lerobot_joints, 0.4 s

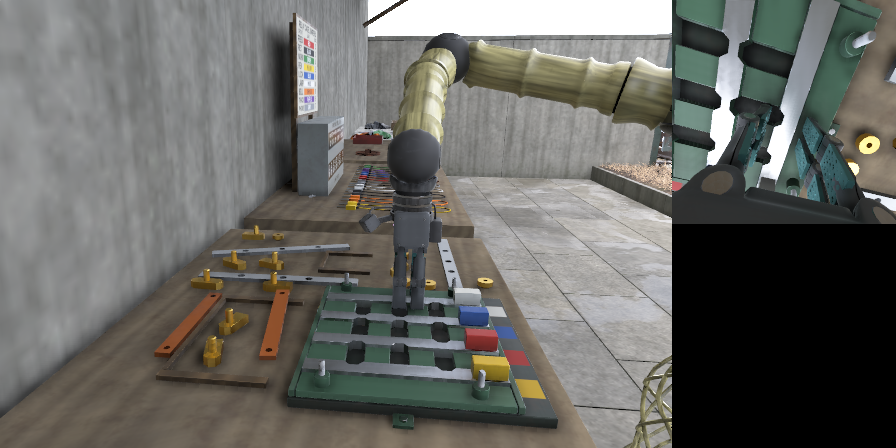R joints 105 37 62 111 96 69 85, 683 -98 42, 0 0 -100, -25 -97 0, 44. Torso joints 647. Base. Camera 907 665 373, -13 -96 -26, -99 13 1
{"j1.pos": 105.4, "j2.pos": 36.7, "j3.pos": 62.3, "j4.pos": 110.8, "j5.pos": 95.5, "j6.pos": 68.7, "j7.pos": 84.6, "grip.pos": 39, "t1.pos": 647.4, "forward.pos": 0.0, "left.pos": 0.0, "turn_left.pos": 0.0}

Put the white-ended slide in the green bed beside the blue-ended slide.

{"j1.pos": 106.8, "j2.pos": 37.7, "j3.pos": 64.0, "j4.pos": 109.6, "j5.pos": 97.7, "j6.pos": 71.2, "j7.pos": 82.2, "grip.pos": 39, "t1.pos": 647.9, "forward.pos": 0.1, "left.pos": 0.0, "turn_left.pos": 0.0}
